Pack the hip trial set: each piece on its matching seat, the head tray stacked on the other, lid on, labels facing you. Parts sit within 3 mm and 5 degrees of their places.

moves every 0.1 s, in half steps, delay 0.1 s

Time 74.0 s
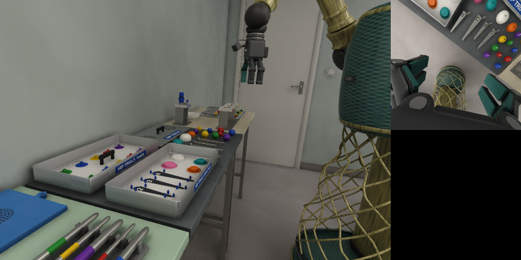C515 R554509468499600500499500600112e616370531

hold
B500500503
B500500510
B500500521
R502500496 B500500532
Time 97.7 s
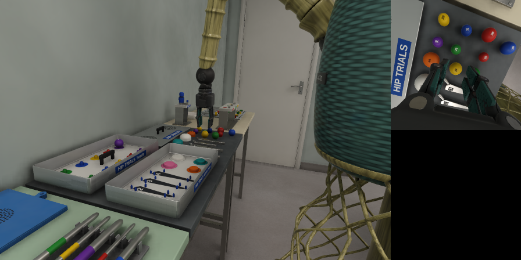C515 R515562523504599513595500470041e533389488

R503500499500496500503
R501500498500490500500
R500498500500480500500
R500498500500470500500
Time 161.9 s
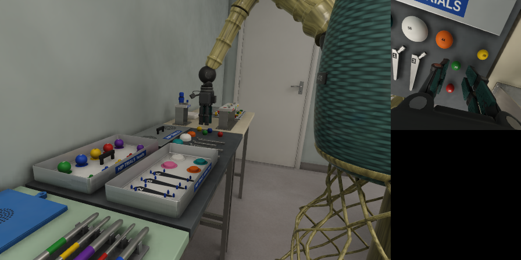C515 R516562537500600500532500595040e573397536

R501500498
hold
hold
hold
hold
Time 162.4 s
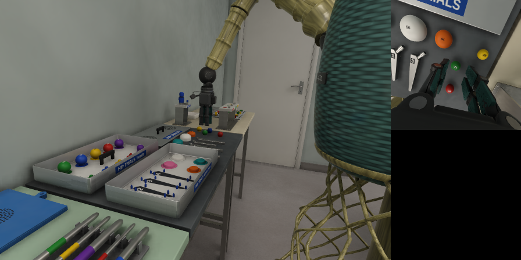C515 R516562537500600500533500595040e572398536

R499498497
hold
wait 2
R501510498500498500500
R499524497
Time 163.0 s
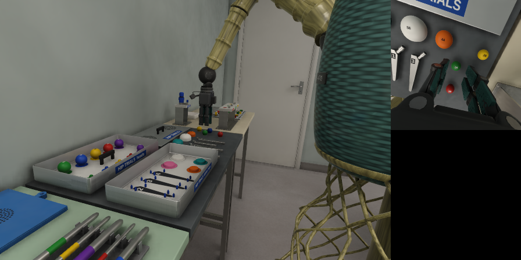C515 R516562537500600500533500595040e571398536

R498538499
R500548500
R500544500e468528502
R501532498e477522502
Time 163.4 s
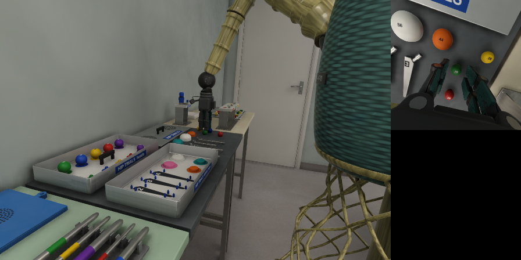C515 R516570537501600500532500595040e565402536

R501518498e487514500
R501510498e491508500
R500506500e496504500
R500502500e498500499
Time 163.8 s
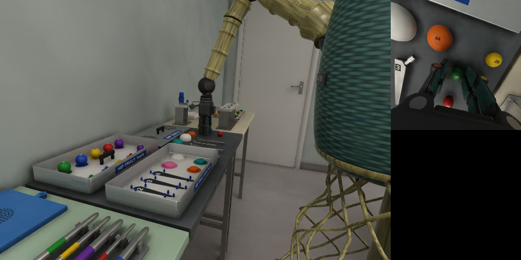C515 R516575536501600500532500595040e562406537

Re500498500
R501498498502500501483
R501498498
hold
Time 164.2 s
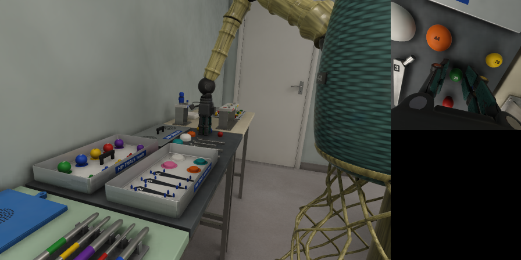C515 R516575537500600500532500595035e561406536

hold
hold
hold
hold
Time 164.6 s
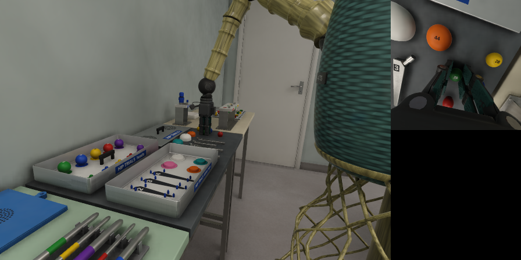C515 R516575537500600500532500595025e560406536

R498486499
R498468499
R501444498
R498426490e561456503
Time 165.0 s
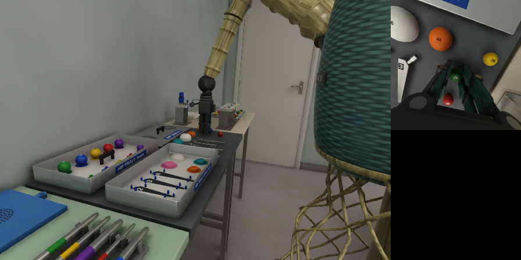C515 R516569537500600501532499595025e565401535

R482422464e542456487
R462434437e501458465
R446460418e463470449
R443482408e440484444
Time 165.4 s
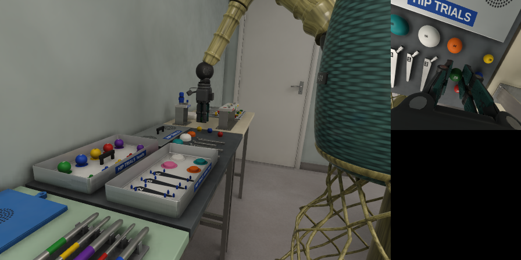C515 R511556528500600501532499595025e569394532

R444496406e432492443
R443498408e432496443
R442500405e435500442
R438500403e436502440
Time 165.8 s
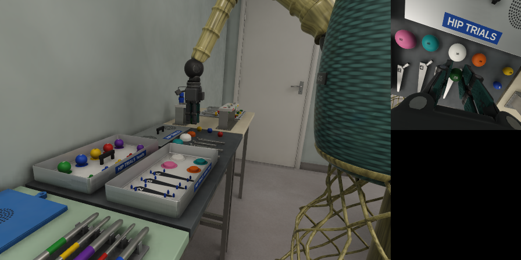C515 R497555505500600501532499595025e552391515

R438500403e439504439
R442500405
R442498405
R441498407
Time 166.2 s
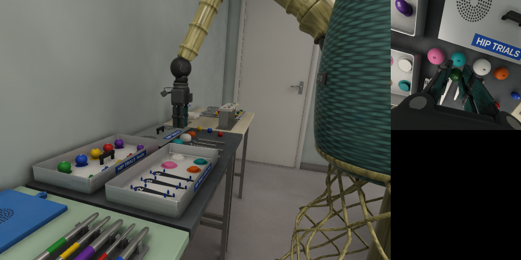C515 R484555485500600501532499595025e538392501

R441500407
R441500407e457516448
R442500405
R441500407
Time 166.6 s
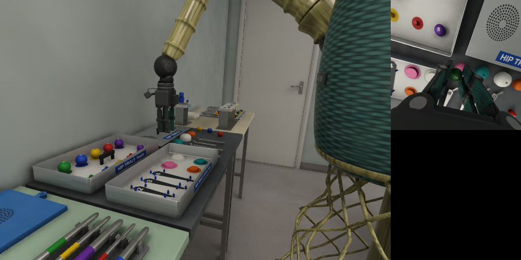C515 R472555467500600501532499595025e531394491

R441498407
R442498405
R442500405e464524447
R442500405
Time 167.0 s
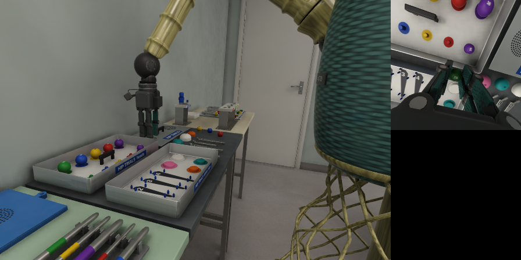C515 R458555444500600501532499595025e520399474

R443500408
R442500405
R442500405e467532444
R441500407e468536447
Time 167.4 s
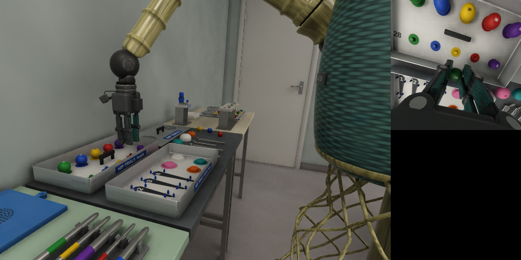C515 R445555423501600501532499595025e512405461

R443502412e471536446
R447506416e473538445
R454510424e475538450
R462516437
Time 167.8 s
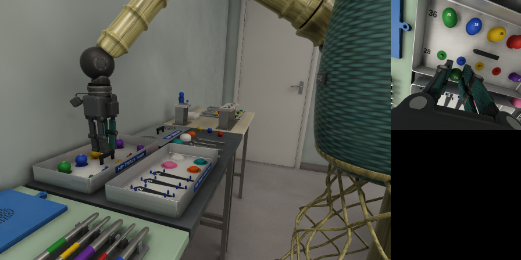C515 R435556407501600500532499595025e508411452

R473520456
R484522474
R493518488
R499512497
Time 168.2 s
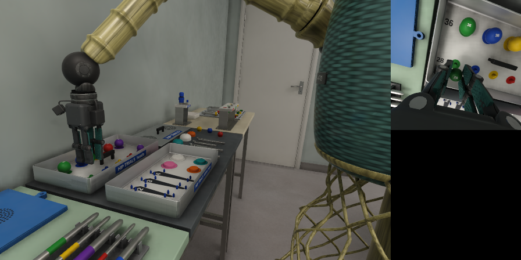C515 R429560399500600500532499595025e503418444

hold
hold
R500498500
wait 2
R500500500
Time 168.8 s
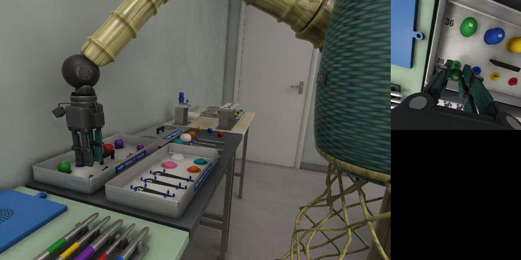C515 R429562399500600500532500595025e503420444

hold
R499500502
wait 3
R502512501
R502524501
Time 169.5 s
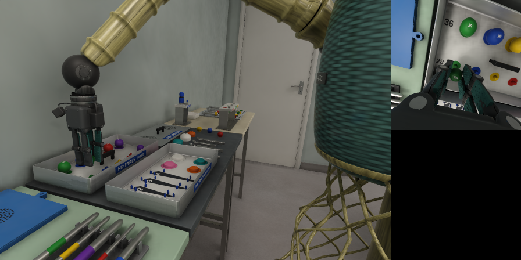C515 R429562399500600500532500595025e503420444

R503538499
R501542498
R500538500
R499526502
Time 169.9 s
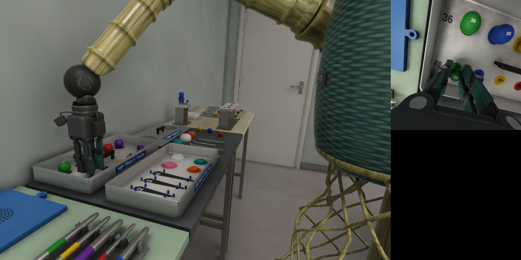C515 R430570399500600500532500595025e500426442

R500518500
R502512501
R500506500
hold
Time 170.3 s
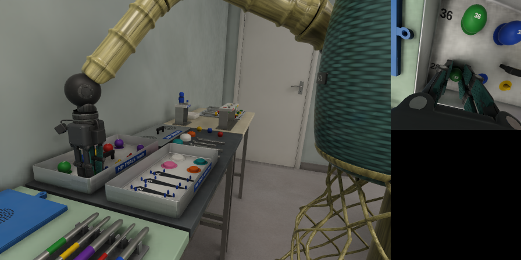C515 R430573399500600500532500595025e500427442

hold
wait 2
R500502500500500500508
hold
hold
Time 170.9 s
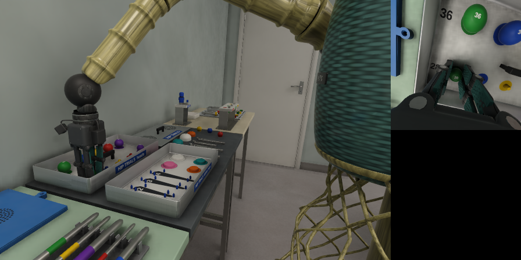C515 R430573399500600500532500595033e500428442

hold
hold
hold
hold
R500486500e504492511
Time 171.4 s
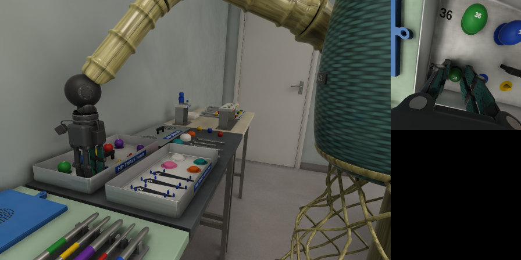C515 R430574399500600500532500595033e500428442

R502470501
R503444504
R509428509500500500507
R527432535
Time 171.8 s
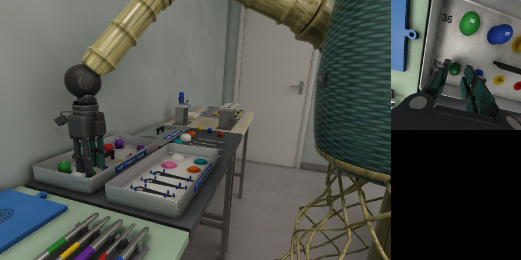C515 R430563400500600500532500595037e503420444

R552454563
R564474582e534444563
R569490587e532454567
R571498588
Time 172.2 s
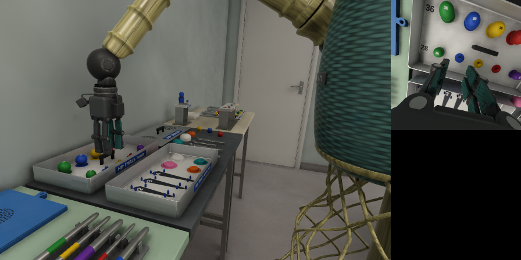C515 R443556416499600500532500595040e510407456

R572500586
R571500588
R569500587
R569500587e535472557
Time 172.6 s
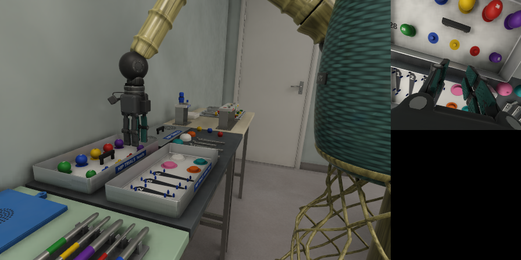C515 R458556434499600500532500595040e518399467

R571500588
R569498587
R570498585
R568500584
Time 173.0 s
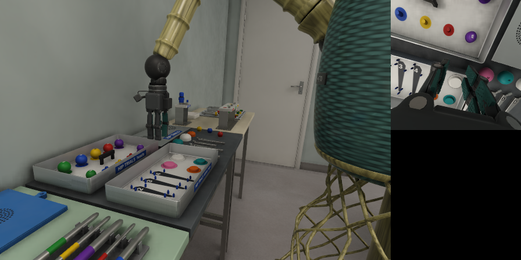C515 R471556451499600500532500595040e524394476

R568500584e539482557
R569500587e540484560
R569500587
R570500585
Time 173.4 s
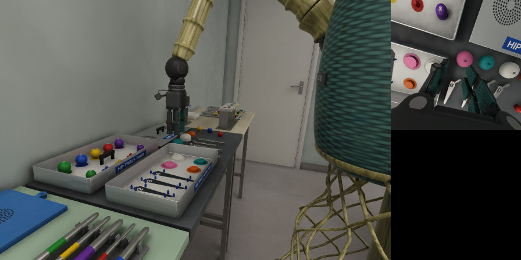C515 R488556472500600500532500595040e535389490

R571500583
R570498585
R569498587e553490559
R567500586e556494563
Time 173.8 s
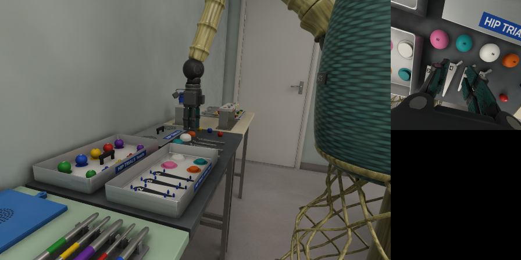C515 R501556488500600500532500595040e542387498

R567500586e556494558
R570500585e559494553
R570498585e562496555
R570500585e566500557
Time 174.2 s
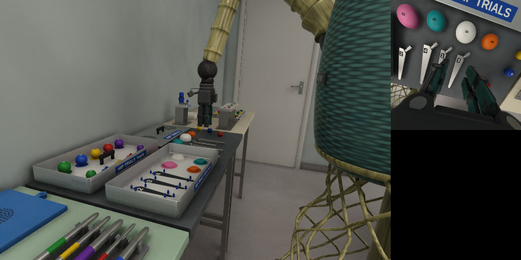C515 R516556507500600500532500595040e555385512

R565502585e567502555
R562508579e560508549
R554512571e549510542
R543518554e526514528
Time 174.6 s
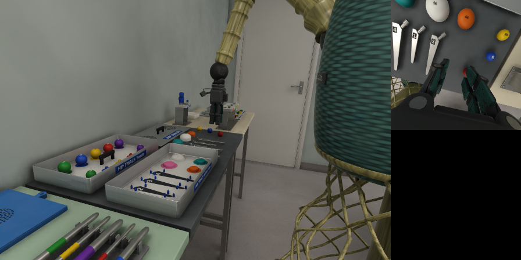C515 R532558526500600500532500595040e573387528

R529524536e503516517
R515520519e488512505
R505512507e485506499
R500506500500500500500e487502496
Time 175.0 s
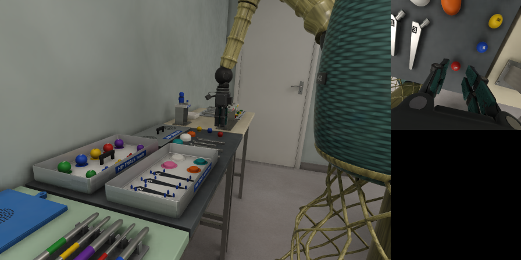C515 R536562531500600500532500595040e574390531

Re493500496
hold
R498498499
hold
R499498497
hold
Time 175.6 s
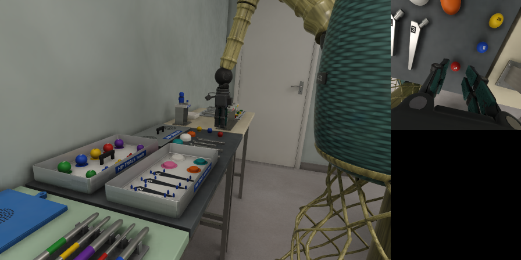C515 R536562531500600500532500595040e573390530

hold
hold
hold
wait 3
R502510496
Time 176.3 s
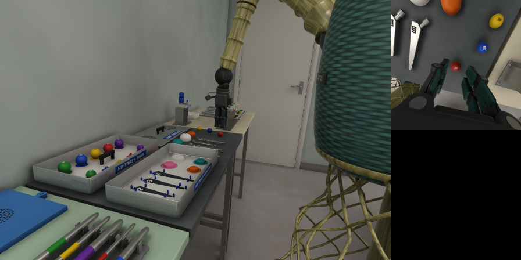C515 R536562531500600500532500595040e573390530

R504522497
R503538499
R500548500
R500544500
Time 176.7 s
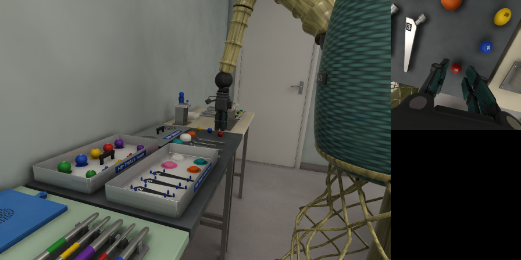C515 R536570531500600500532500595040e564395529

R500532500
R501520498
R501512498
hold
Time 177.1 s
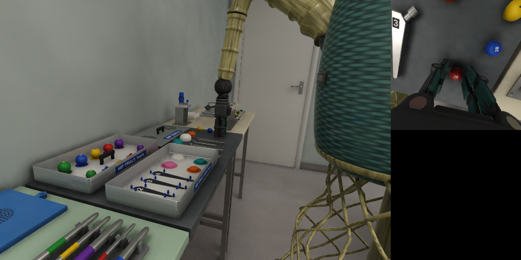C515 R536575531500600500532500595040e558399528

hold
R500498500500500500483
hold
hold
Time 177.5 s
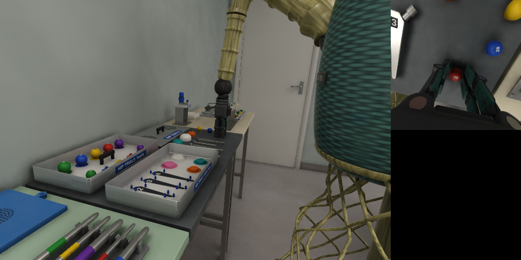C515 R536575531500600500532500595025e557399528

hold
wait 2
R501486498
R501470498e532478502
R501444498e563460508
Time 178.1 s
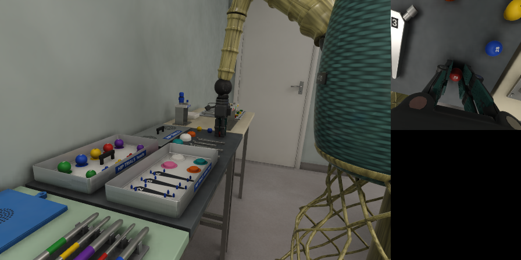C515 R536575531500600500532500595025e558398528

R495426491e582450509
R474424472e562452492
R448436450e521462475
R430460433e476478462
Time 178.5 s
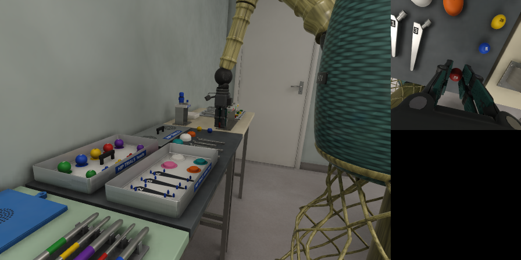C515 R534561529499600500532500595025e572389528

R423482425e448492457
R423496425e435502455
R421498424500500500500e435506455
R420500423e437510456
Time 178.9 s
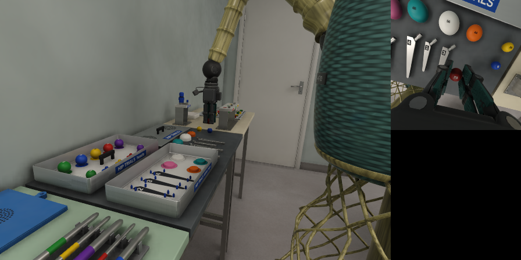C515 R518555514500600500532500595025e562386519

R419500420e439512457
R419500420e441512456
R420500423e446514456
R420500423e449516458
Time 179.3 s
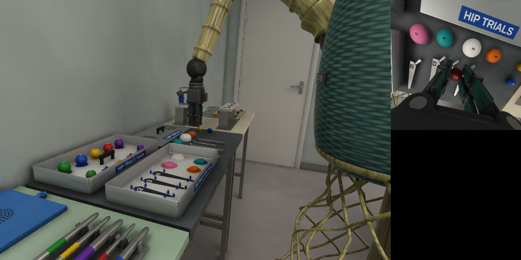C515 R499555495501600501532499595025e545389506

R421500424e451516458
R420498423e451518458
R420500423e451520458
R420500423e454522458
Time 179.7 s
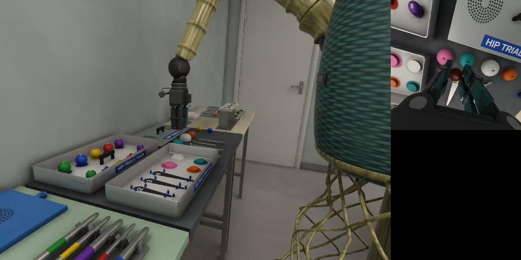C515 R481555479501600500532499595025e534393496

R421500424e455524456
R421500424e455526456
R421500424e457528457
R425502426e457530455
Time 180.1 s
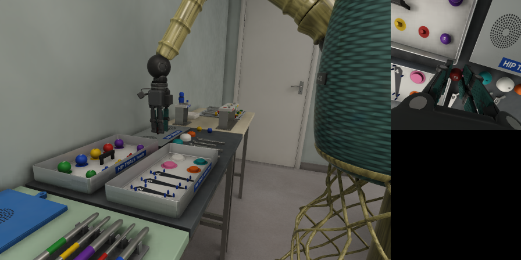C515 R464555462501600500532499595025e524398486

R429504430e459532456
R436510440e463532462
R448516450e467534468
R463520466e474528476
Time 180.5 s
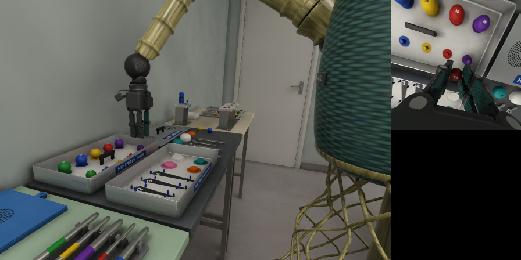C515 R449557448501600500532500595025e516405478

R478522481e479524483
R489518490e488516492
R497512496e495508497
Re498502499
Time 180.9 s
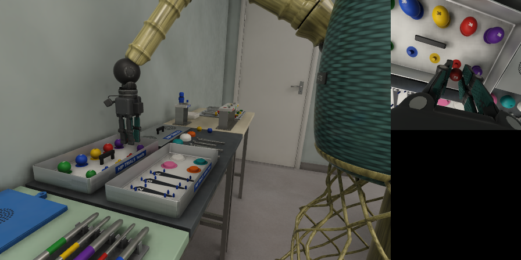C515 R445561444501600500532500595025e513409475

hold
hold
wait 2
R502510501
R502522501
